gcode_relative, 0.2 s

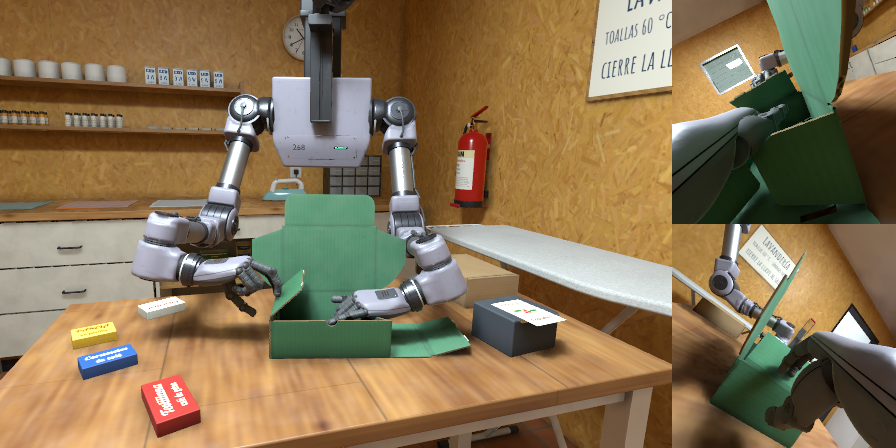R 516 -90 84, -1 64 -76, -3 76 64, 49, tips 15 14 125, 23 76 125, 5 81 125, -11 40 66, -27 38 60. L 503 85 10, -7 -49 -87, -20 86 -46, 0, tips 55 -100 81, 23 -78 125, 5 -66 126, -13 -68 121, -44 -122 86. Base. Camera 1299 67 380, -98 -2 -17, -2 100 2

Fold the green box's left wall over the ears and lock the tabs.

T1 G91 G1 X-1.4 Y13.8 Z-1.3 A0.3 B0.2 C0.3 S51.5
T1 M100 (middle) 0.0 -1.1 -0.6
